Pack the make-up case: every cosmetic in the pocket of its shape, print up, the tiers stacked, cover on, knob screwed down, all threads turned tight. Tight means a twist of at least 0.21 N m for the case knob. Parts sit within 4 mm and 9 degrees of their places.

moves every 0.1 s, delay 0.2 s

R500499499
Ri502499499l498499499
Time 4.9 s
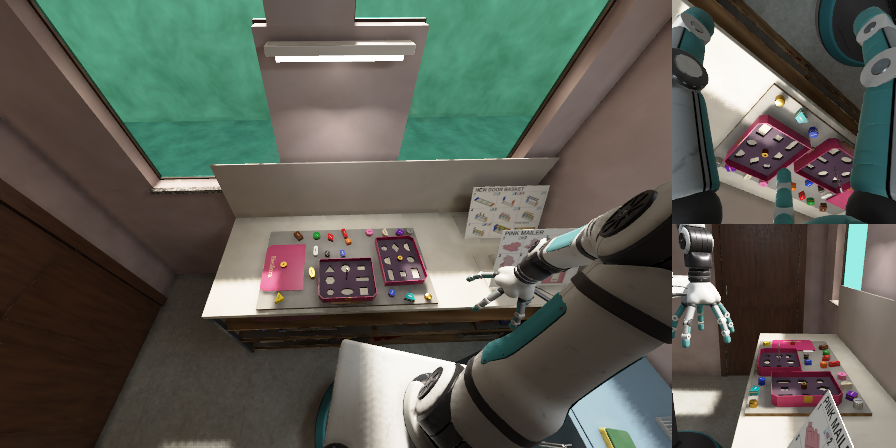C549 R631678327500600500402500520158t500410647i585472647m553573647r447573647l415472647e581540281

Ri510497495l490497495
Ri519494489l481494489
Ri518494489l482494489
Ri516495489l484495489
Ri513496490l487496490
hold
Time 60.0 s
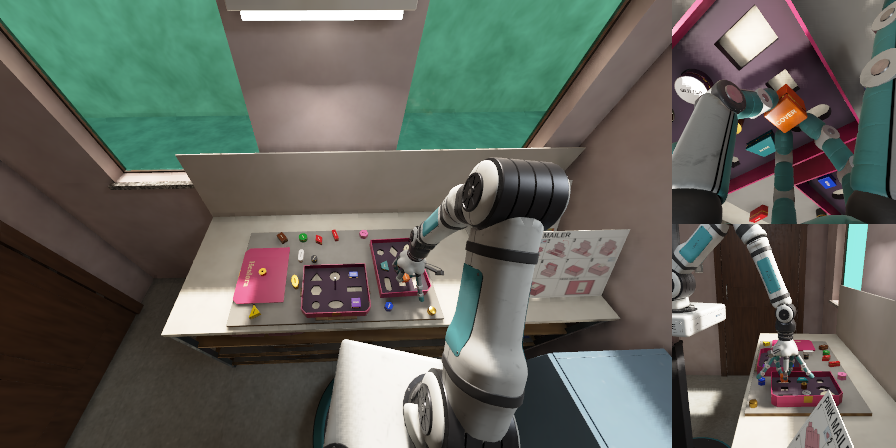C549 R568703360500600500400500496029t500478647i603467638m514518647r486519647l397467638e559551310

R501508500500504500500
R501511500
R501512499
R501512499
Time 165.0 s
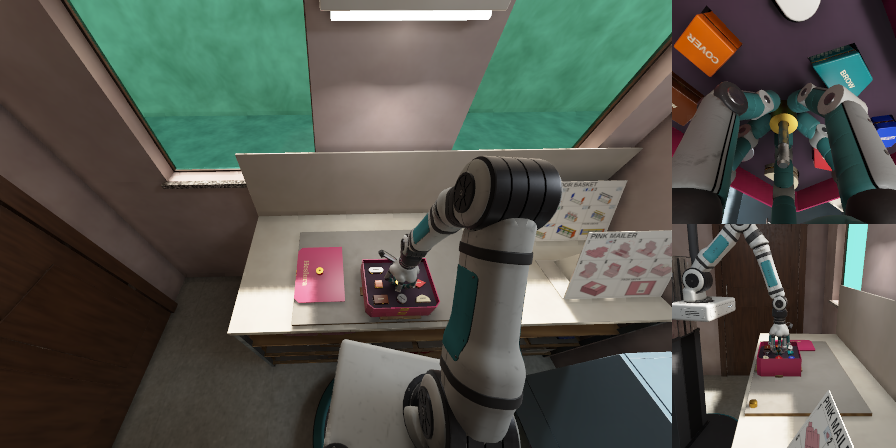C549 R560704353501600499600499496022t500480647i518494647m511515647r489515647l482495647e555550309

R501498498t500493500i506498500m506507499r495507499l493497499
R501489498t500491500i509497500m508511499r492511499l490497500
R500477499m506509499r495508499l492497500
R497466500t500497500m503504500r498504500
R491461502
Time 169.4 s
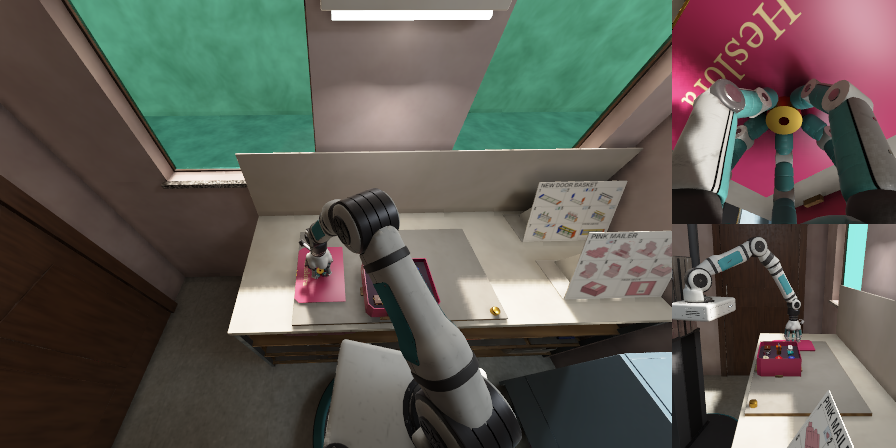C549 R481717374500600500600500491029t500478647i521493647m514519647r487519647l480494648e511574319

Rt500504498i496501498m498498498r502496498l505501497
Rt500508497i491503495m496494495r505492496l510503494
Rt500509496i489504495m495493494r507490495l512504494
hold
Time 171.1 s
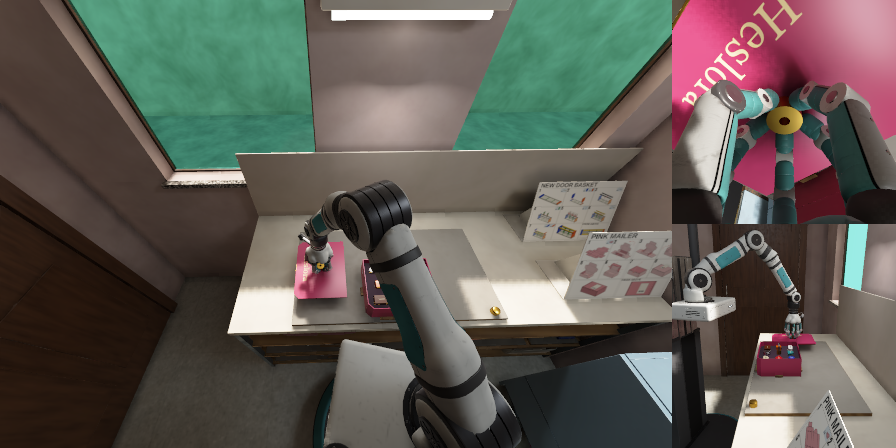C549 R482704374500600500600500493027t500479647i520494647m513517647r488518647l481494647e515564314

R546463487500474499500l511504494
R550475486499473500500
R551486486499472500500
R550494486500472499500
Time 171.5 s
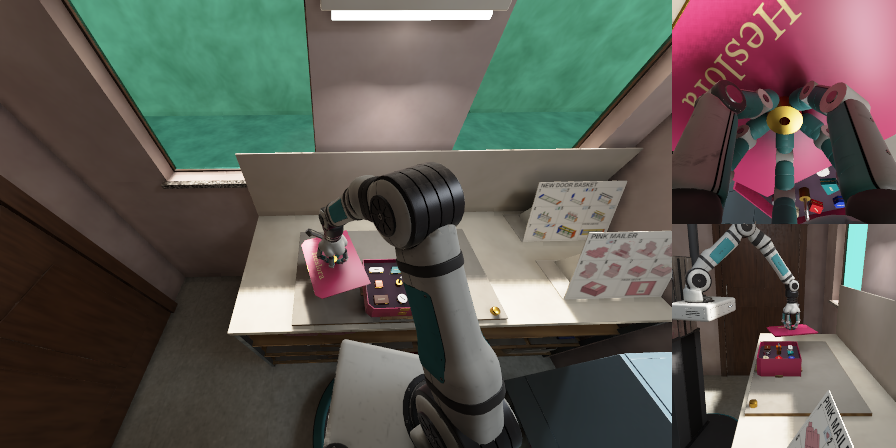C549 R500685369500600501596500529027t500479647i520494647m513517647r488518647l481494647e529547303

R550498486500472499500
R551499486500471500500
R551498487500471500500
R551498486500472499500
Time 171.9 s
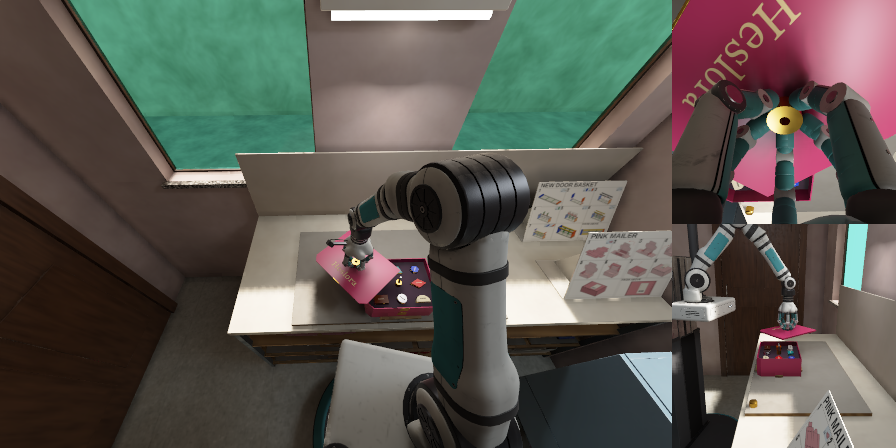C549 R520683364500600500578500562027t500479647i520494647m513517647r488518647l481494647e537543299

R550499486500472499500
R549499486500472499500
R545499488500474499500
R537498490500478499500
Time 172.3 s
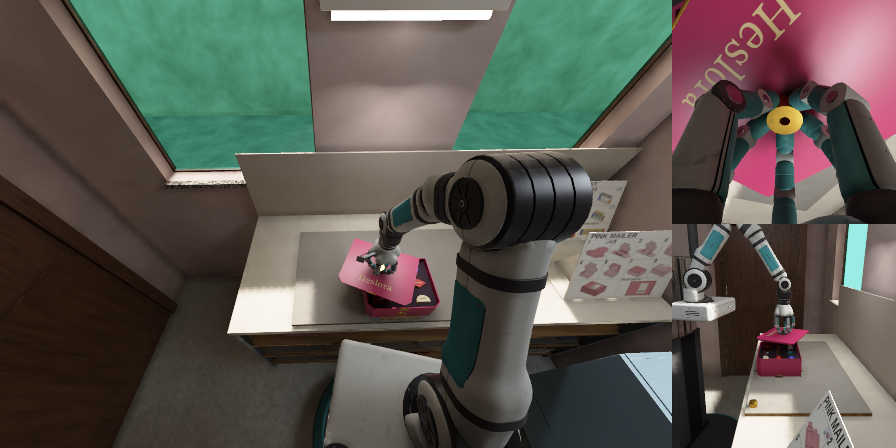C549 R545683357499600500540500592027t500479647i520494647m513517647r488518647l481494647e548539295

R526498492500485500500i490505495l510503495
R515499495500492500500
R507499498500496499500
hold
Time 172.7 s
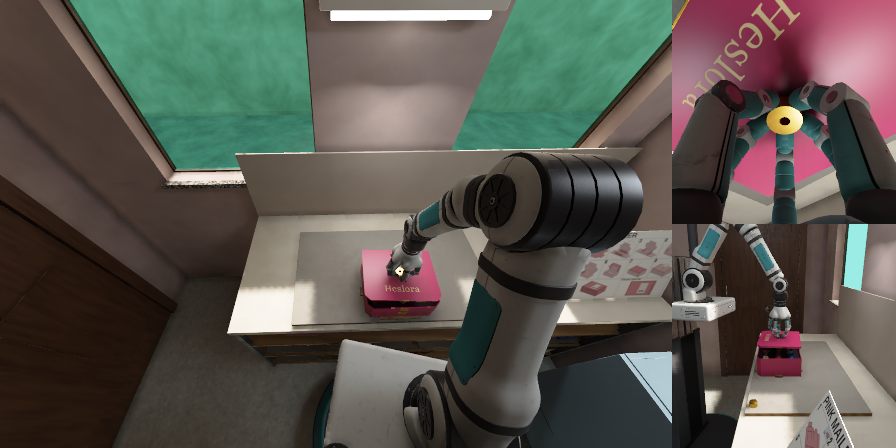C549 R558683353499600500514500599027t500479647i520494647m513517647r488518647l481494647e552538293

hold
hold
hold
R501499499500501500500
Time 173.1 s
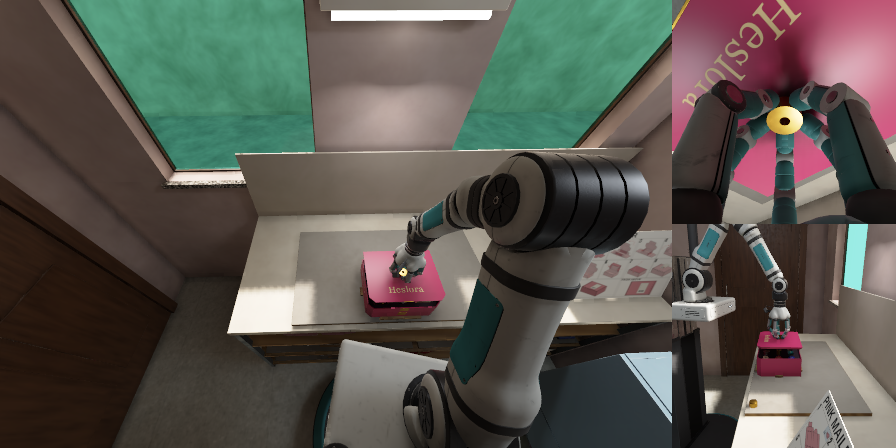C549 R560683353500600500510500599027t500479647i520494647m513517647r488518647l481494647e553538293

R501500499
R501501499
R501502498501501500500
R501503498
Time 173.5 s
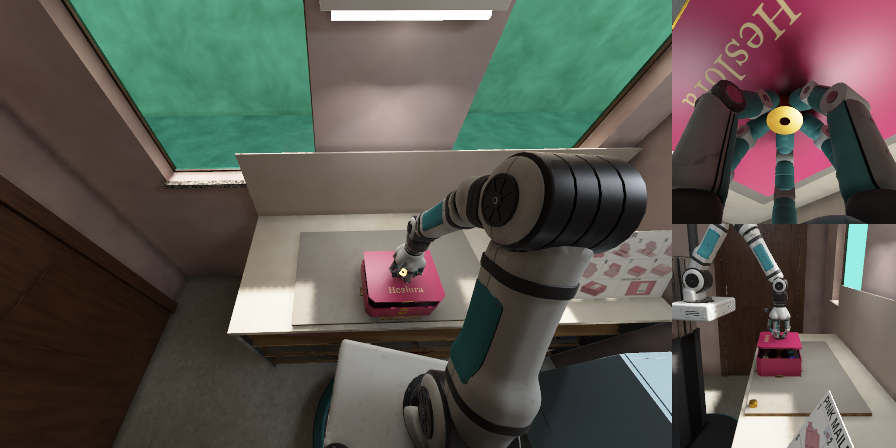C549 R560683353500600500511500599027t500479647i520494647m513517647r488518647l481494647e553538293

R501503498
R501504499500500501500
R501504499
R501504499i490506495m495494497r506489494
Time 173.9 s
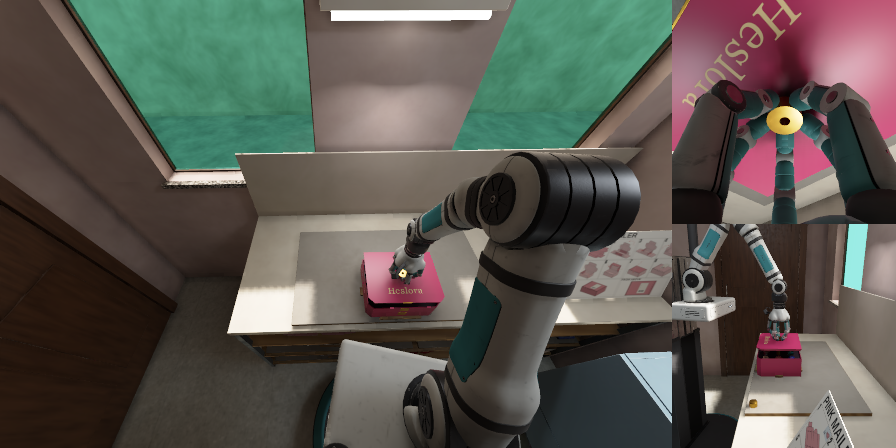C549 R560685353500600500512500599027t500479647i520494647m513517647r488518647l481494647e553539294

R501504499
R501503499
hold
hold
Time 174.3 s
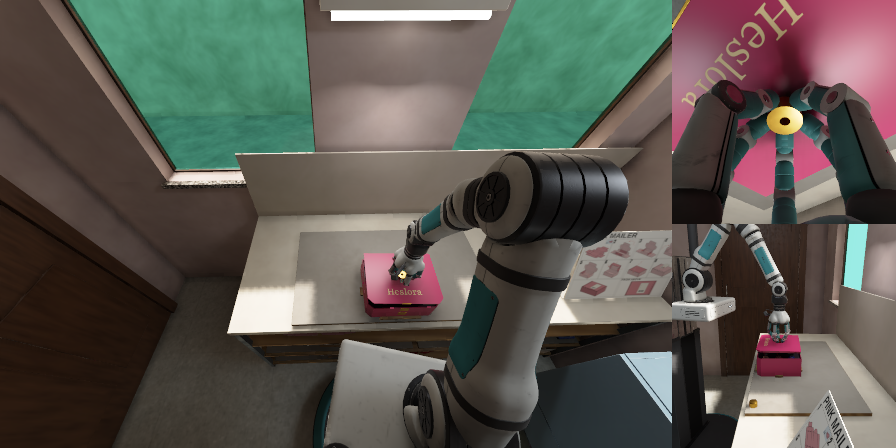C549 R560688353500600500512500599027t500479647i520494647m512518647r488518647l481494647e554540296

hold
R500505499
R500512498500499500500
R501512498500498500500
R501509499501498500500
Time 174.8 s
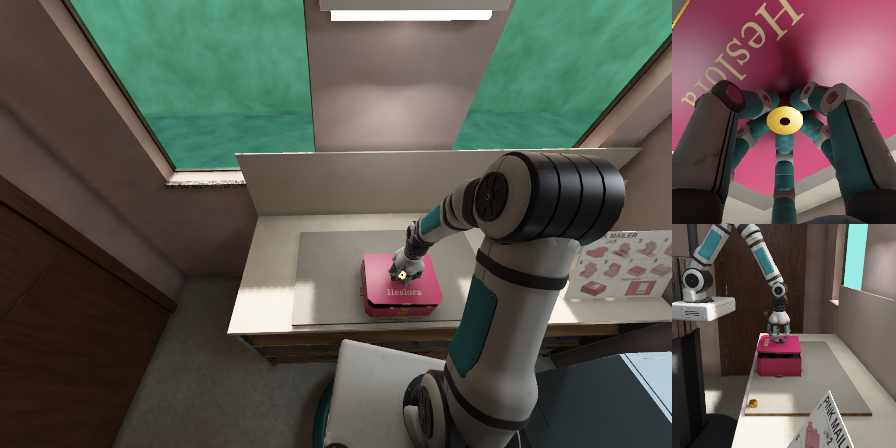C549 R560689353500600500512500599027t500479647i520494647m512518647r488518647l481494647e554541298

R501506499
R500504498i490505494r508489493l509503496
R500503499
R501502499
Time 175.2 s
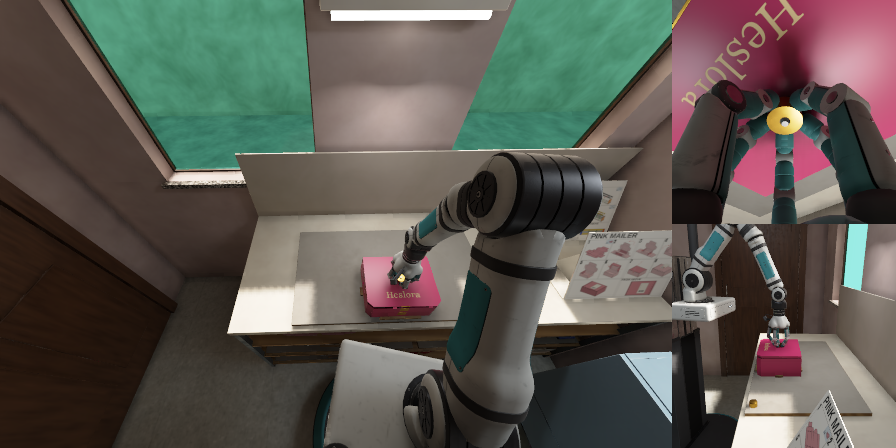C549 R560694353500600501509499600027t500479647i520495647m512518647r488518647l481494647e554543301

R501502499
R501501499
R501500499
hold
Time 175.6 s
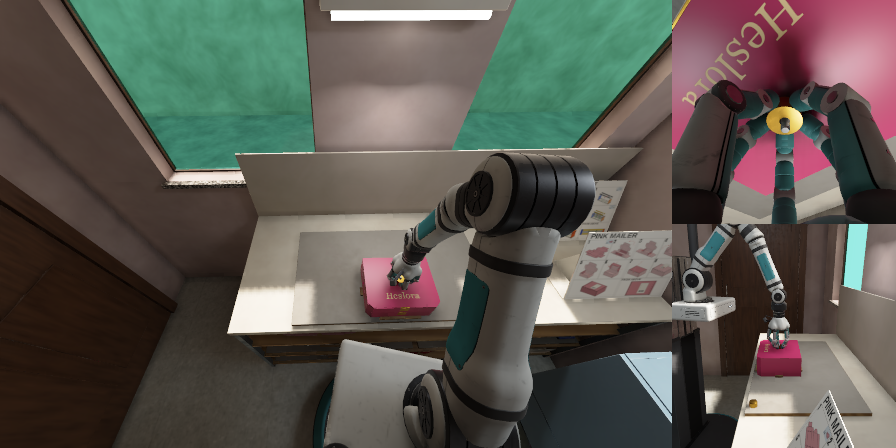C549 R560696353500600501509499600027t500479647i520494647m512518647r488518647l481494647e554544303

hold
R500500499t500505498i492504496m497495497r505492495l507502497
Rt500502499i497501499m499498499r502497499l502501499
Rt500499500i501500500m500501500r500501500l499500500
Rm500501500
Rt500499500i501500500m501501500r500501500l499500500
Rt500499500i501500500m501501500r499501500
Rt500497500i503499500m502502500r498502500l497499500
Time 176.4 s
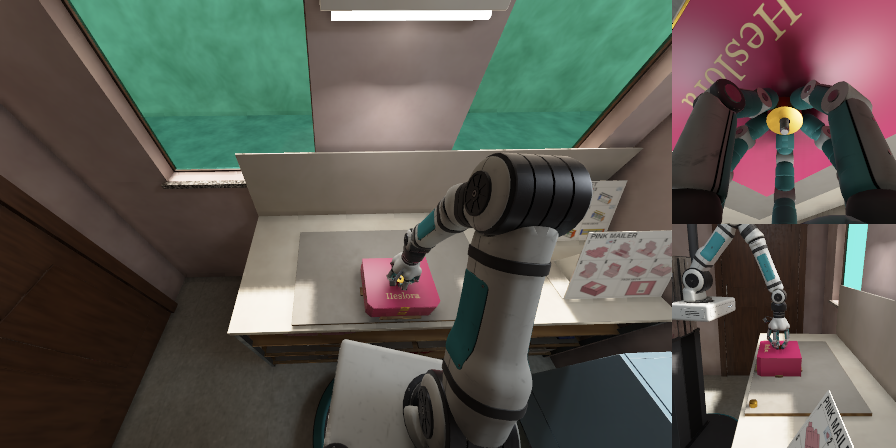C549 R560696353500600501509499600030t500478647i522494647m513519647r487520647l479494647e554544303

R501499499t500493500i506498500m504505500r496505500l491497500
R501492499t500494500r496504500l490496500
R501485498m502503500r497502500l492497500
R504481497l498499500
R511481497
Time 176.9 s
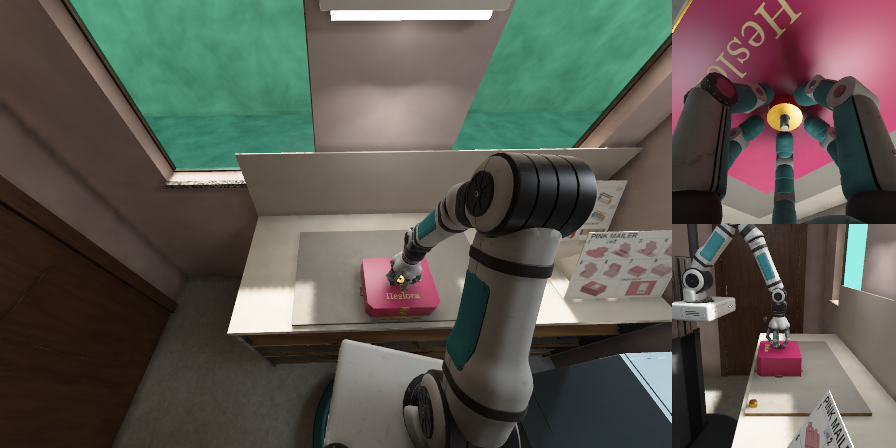C549 R560694353500600501509499600041t500471647i527492647m517523647r484524647l472491647e554544302

R526487494l502500500
R542495490
R554500487499499500500
R560500486
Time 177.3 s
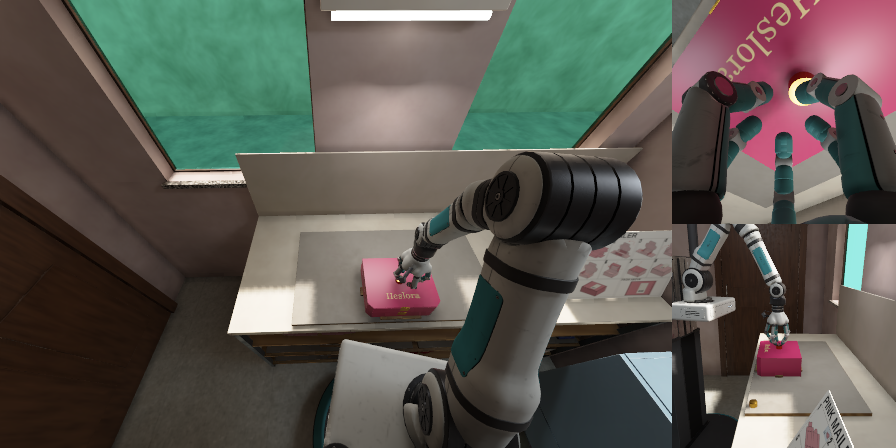C549 R571688350499600501509499600042t500471647i528492647m517524647r483523647l472491647e559540295

R562499486500499499500
R563499485
R563500485500499499500
R563500486
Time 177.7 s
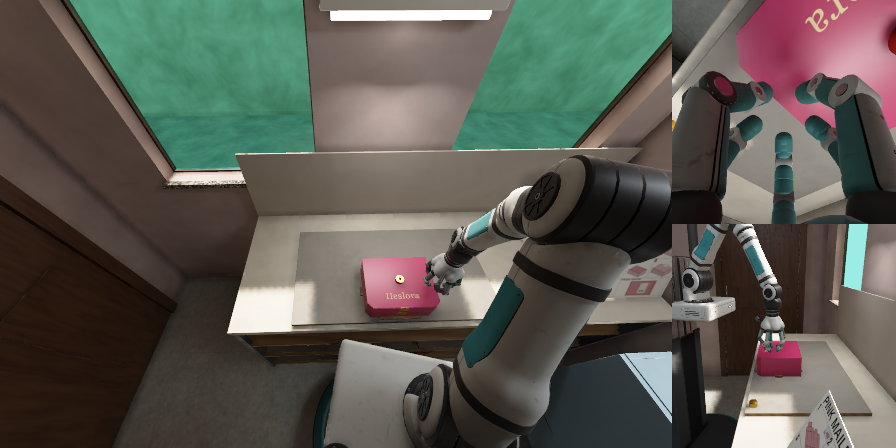C549 R594688345499600501508499600042t500471647i528492647m517524647r483523647l472491647e568541294

R563499486500499499500
R563500485
R563507485499499499500
R561516486499498499500
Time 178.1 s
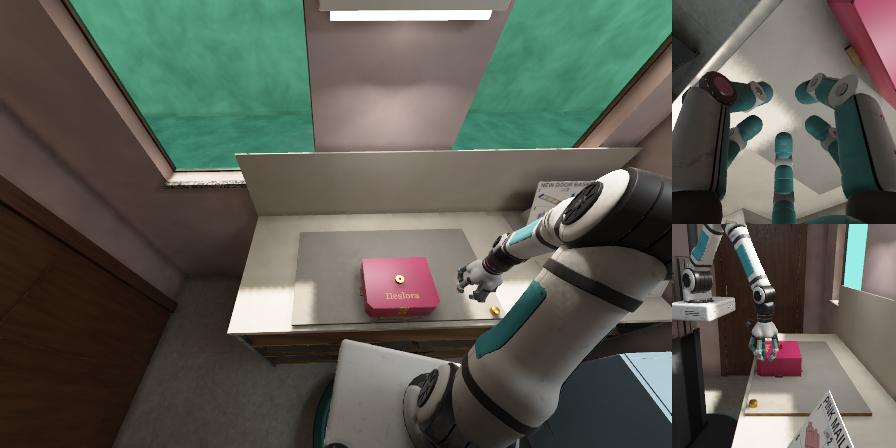C549 R625688338499600501506499600042t500471647i528492647m517524647r483523647l472491647e584545291

R556527488
R548534489
R532528492
R516516496
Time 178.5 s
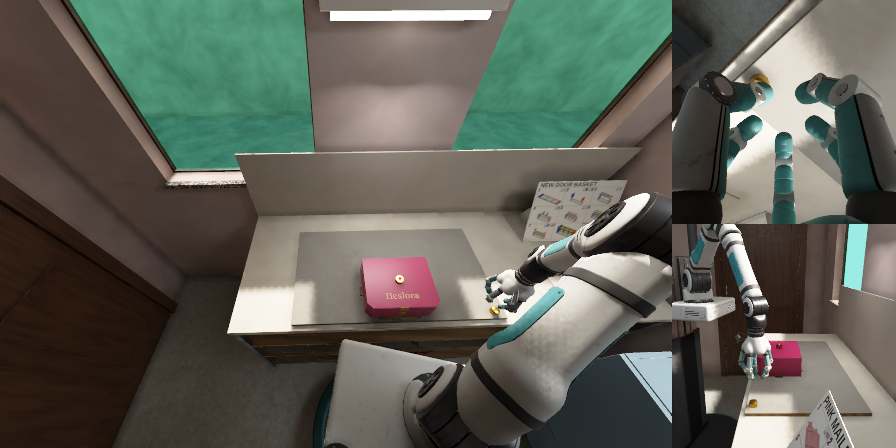C549 R647697333499600500505500600042t500471647i528492647m517524647r483523647l472491647e596554292

R505506498
hold
R499499500
hold
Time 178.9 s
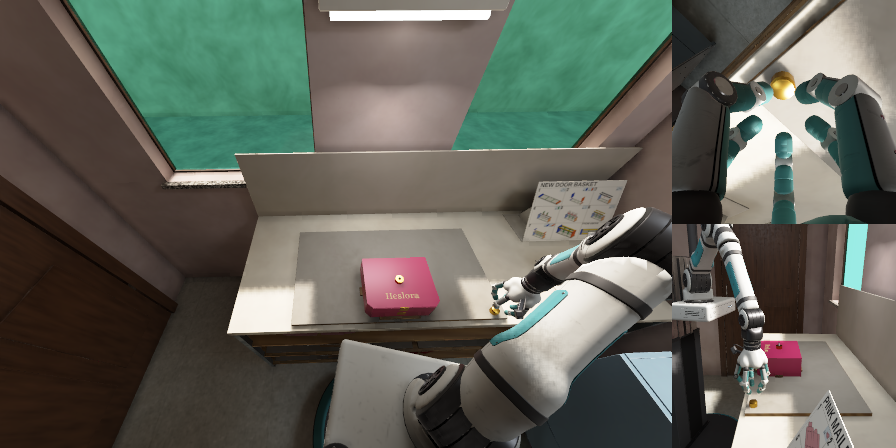C549 R654704331500600500505500600042t500471647i528492647m517524647r483523647l472491647e604561293

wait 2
R499499500
R498499500
R498499500
hold
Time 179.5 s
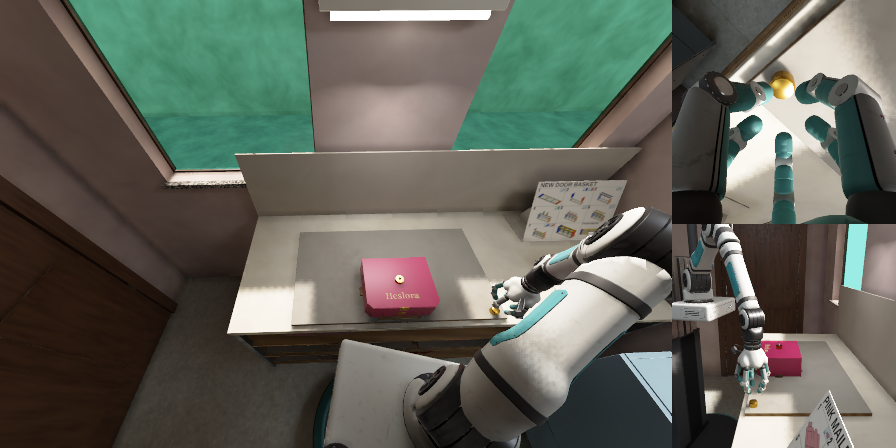C549 R654704331500600500505500600042t500471647i528492647m517524647r483523647l472491647e603561293

hold
R500506499
R501514499
R501520499
R501522498500499500500
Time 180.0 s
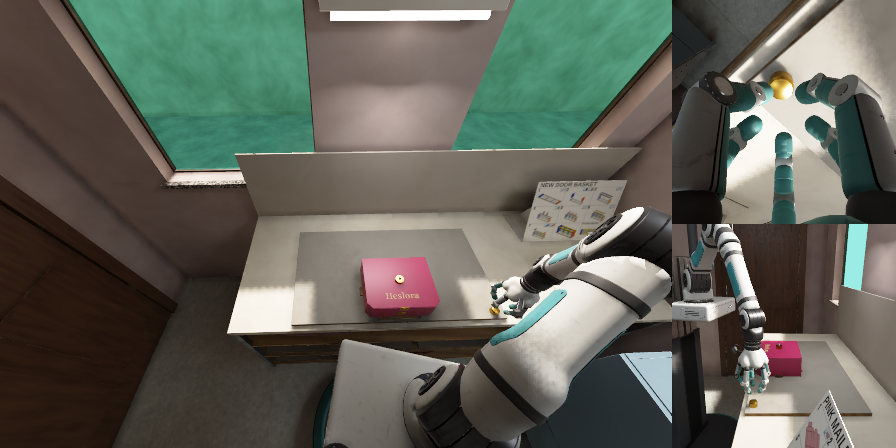C549 R654706331500600500505500600042t500471647i528492647m517524647r483523647l472491647e605563294

R500522498
R499519499
R499513500
R499508500
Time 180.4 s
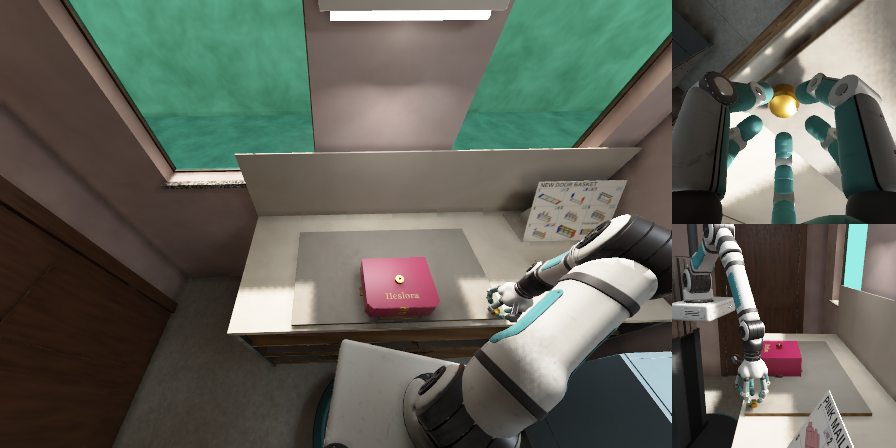C549 R655715331500600500504500600042t500471647i528492647m517524647r483523647l472491647e608569296

R499503499
hold
R500499499
hold
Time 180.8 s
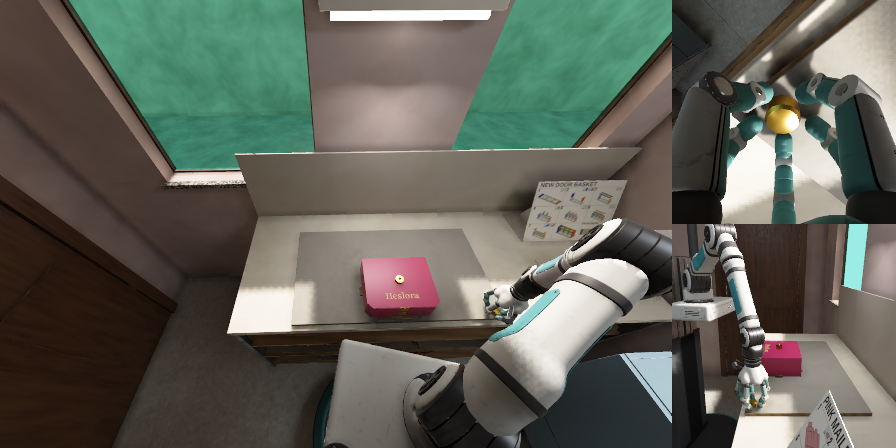C549 R654719331500600500504500600042t500471647i528492647m517524647r483523647l472491647e609572297

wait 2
Rt500504500i495501500m498496500r503496500l505502500
Rt500506500i494501500m497495500r504495500l506502500
Rm497495500
Rt500506499i494502499m496495499r504495499l506502499
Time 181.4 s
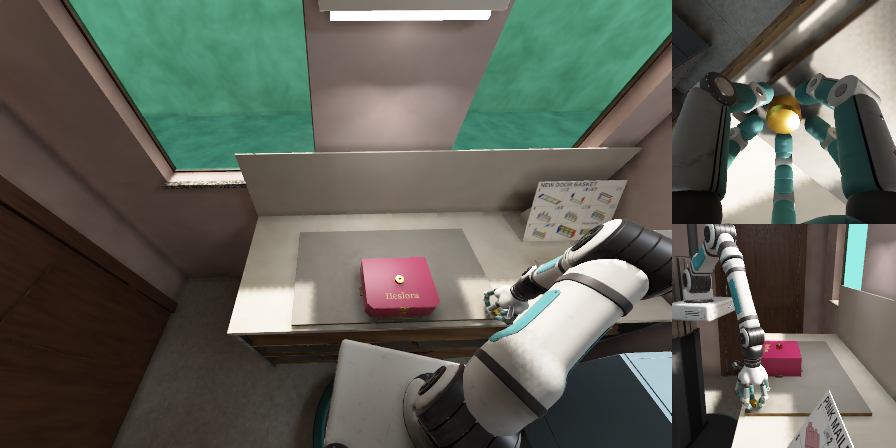C549 R655719331500600500504500600037t500474647i525492647m516521647r484521647l475492647e609572297

Rt500506499i494502499m496495499r504495499l506502499
Rt500505500i494502500m496495500r504495500l506502500
Rt500501500i498501499m499498499r501499499l503501499
Rt500504498i493502496m496494496r504495496l507502496
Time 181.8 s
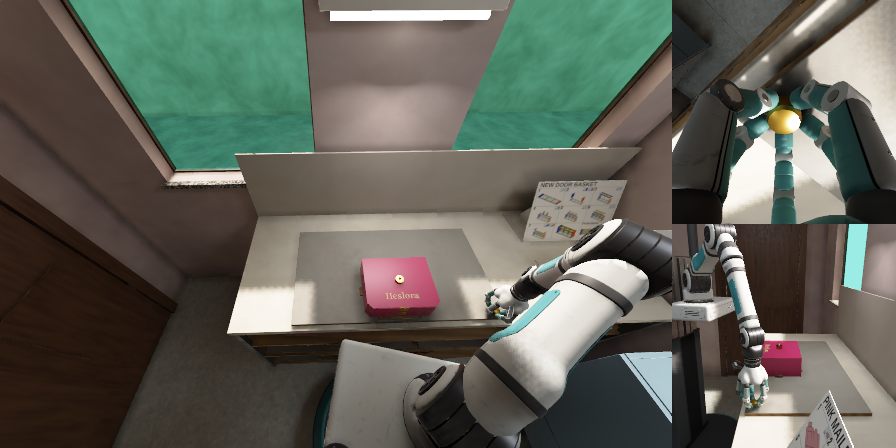C549 R655719331500600500504500600027t500479647i521493648m513518647r488517647l479493648e609572297

Rt500507496i489503494m494491494r506492494l511503494
Rm494492495
R499492500
R498481500500499500500t500506497i490502495l510503495
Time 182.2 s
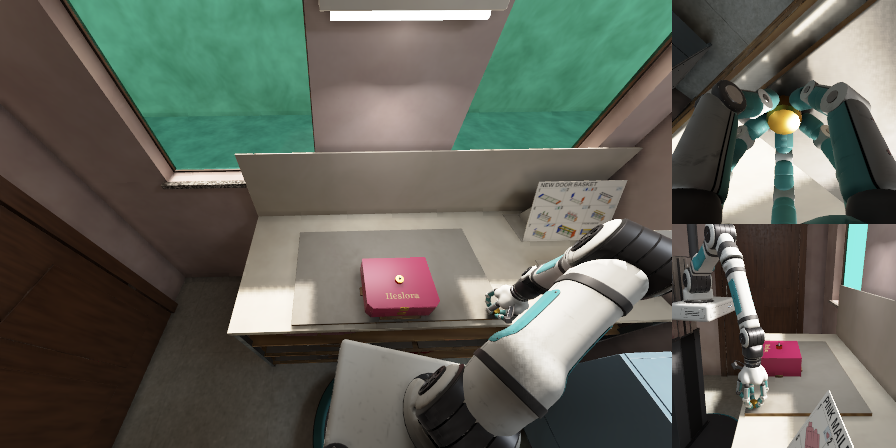C549 R655719331500600500504500600026t500479647i520494647m513517647r488516646l479494647e609572297

R491467501500493500500
R479454504500483500500
R467446507500473500500
R457445509500464500500
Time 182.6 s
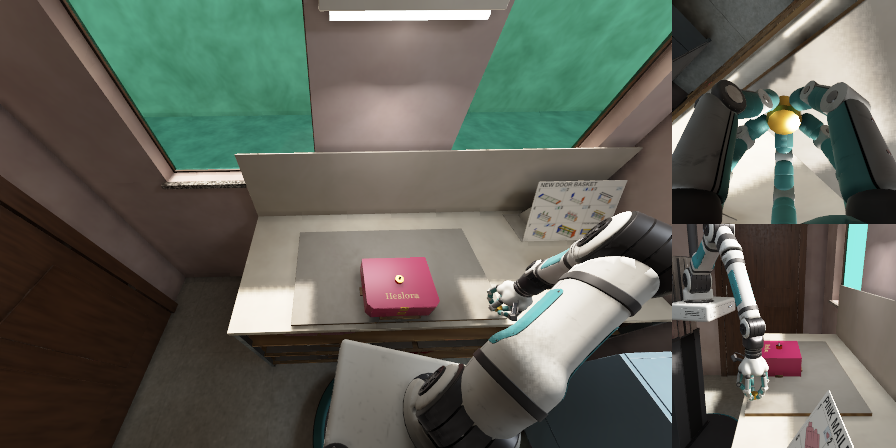C549 R652709332500600500496500600026t500479647i520494647m512517647r488516646l479494647e605566295

R451454510500459500500
R450471510500457501500
R450486510500456501500
R450495511500456501500
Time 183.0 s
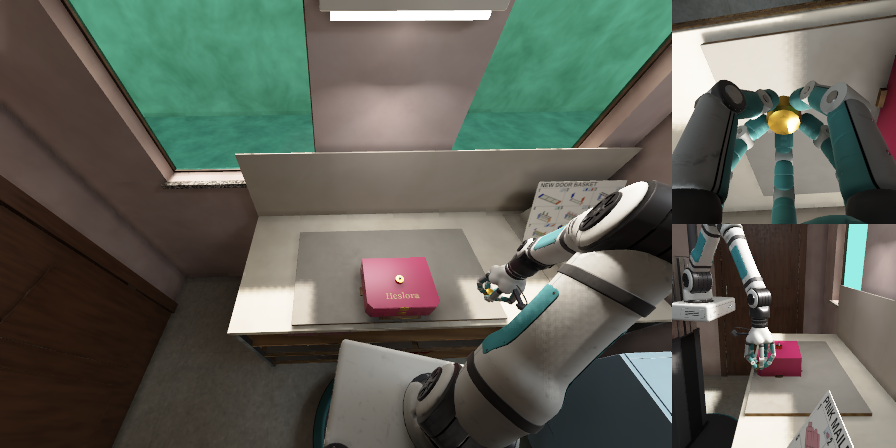C549 R633688336501600500443500582026t500479647i520494647m512517647r488516646l480494647e589548291

R450498510500457500500
R450499510500457500500
R450499510500457501500
R451499510500457501500
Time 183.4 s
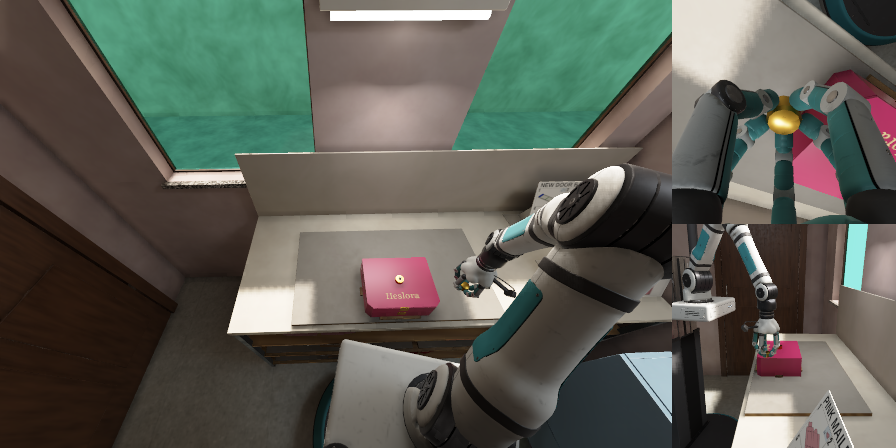C549 R611686341501600500404501529026t500479647i520494647m512517647r488516646l480494647e577542291

R451500510500457501500
R451500510500457501500
R451499511500457500500
R451499510501457500500
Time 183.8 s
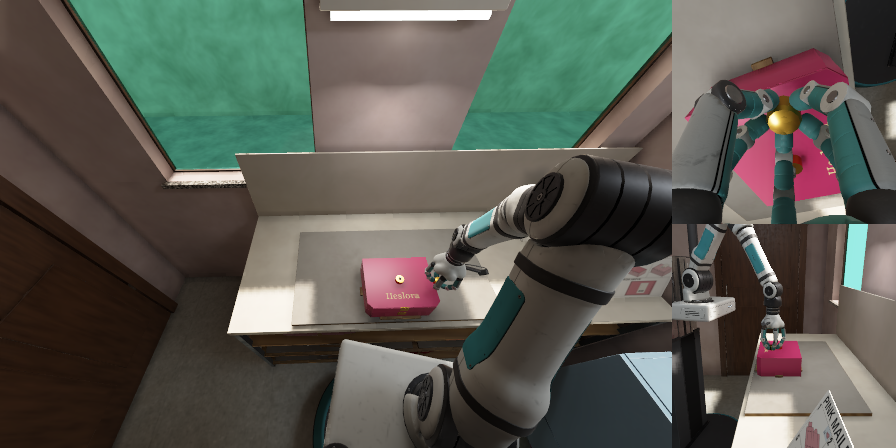C549 R586686347500600499410500455026t500479647i520494647m512517647r488516646l480494647e565540293

R453499510501459501500
R457499509500462501500
R467499507500470501500
R480499504500482501500
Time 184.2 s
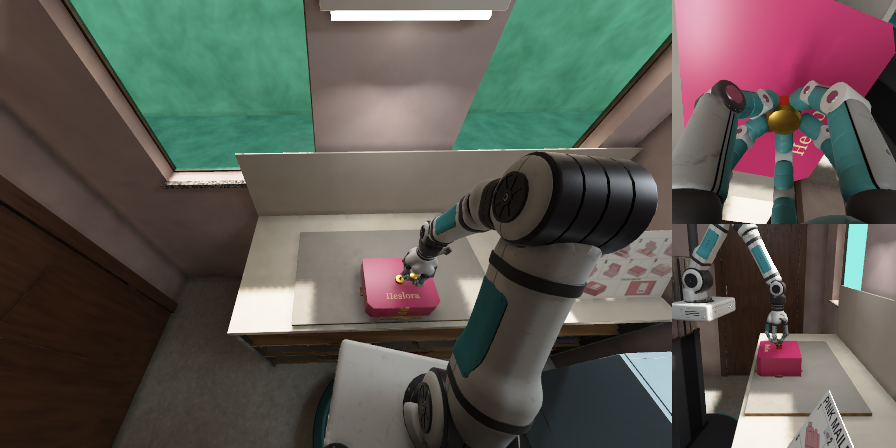C549 R567686351501600500448500415026t500479647i520494647m512517647r488516646l480494647e558539294

R492499501500492501500r505494497l510502495
hold
R501500499
hold
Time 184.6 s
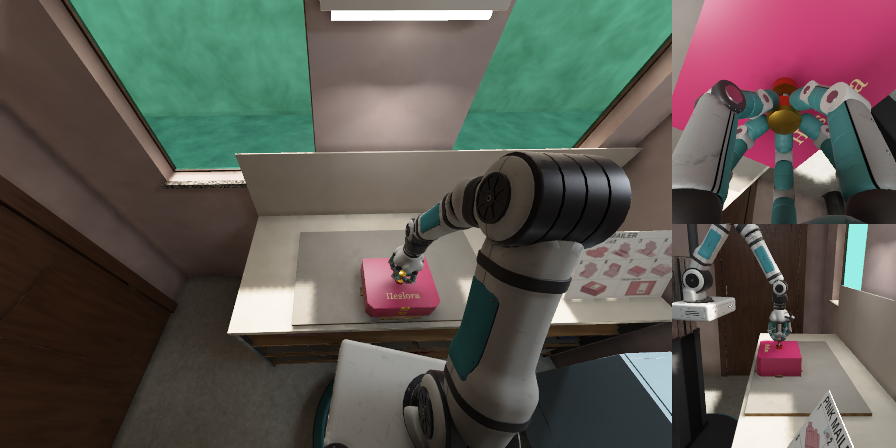C549 R559686353500600500471500404026t500479647i520494647m512517647r488516647l480494647e553540295

hold
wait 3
R502499498
hold
hold
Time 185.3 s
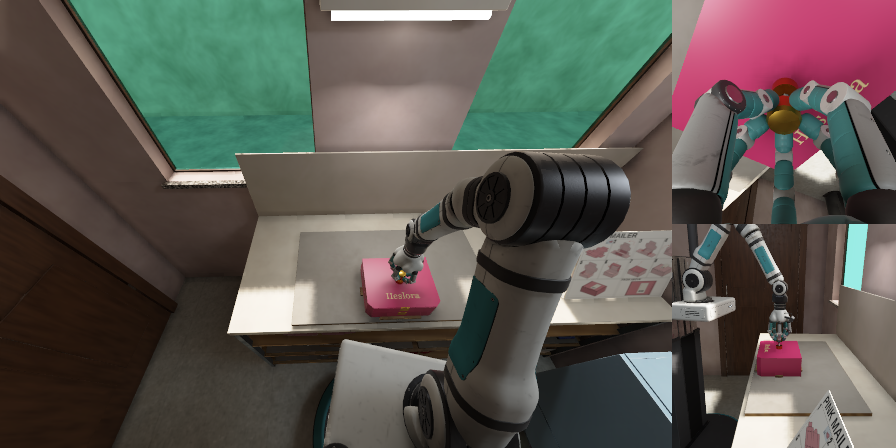C549 R559686353500600500470500405026t500479647i520494647m512517647r488516647l480494647e553540296

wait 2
R501501499
R501502499
R501504499
R501504499
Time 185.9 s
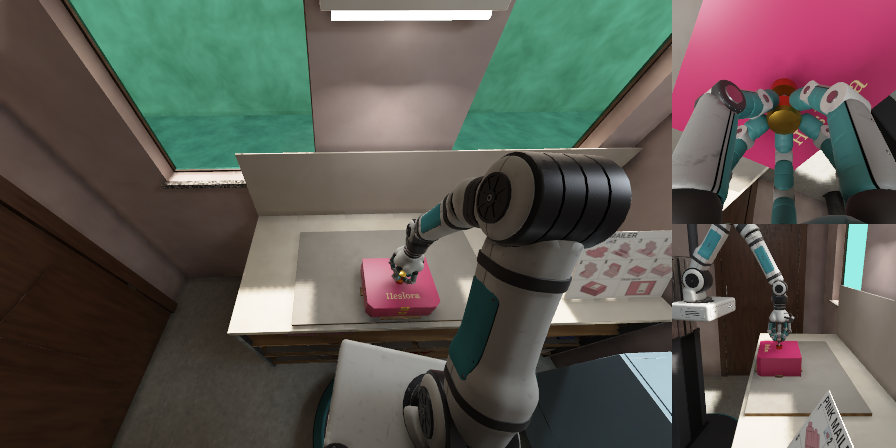C549 R560687353500600500470500405026t500479647i520494647m512517647r488516647l480494647e553540296

R501504499
R501504499
R501505499
R501505499
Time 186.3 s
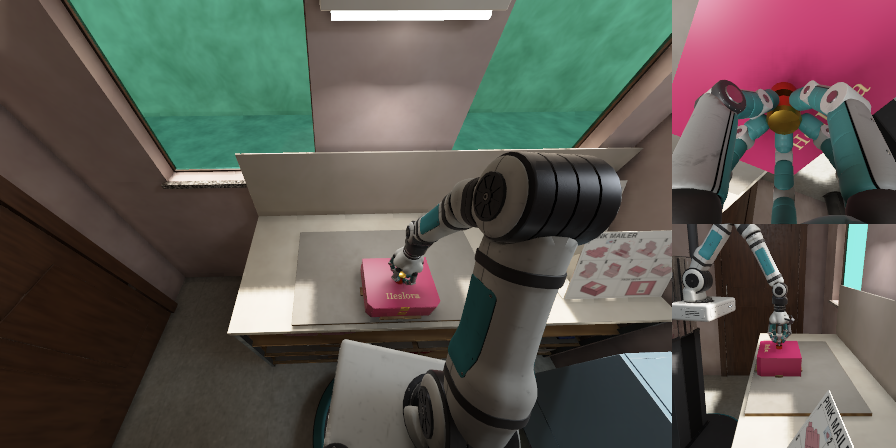C549 R560689353500600500470500405026t500479646i520494647m512517647r488516647l480494647e554541298

R501504499
R501503499t500506497i490500496r506493496l511501495
R501499499
hold
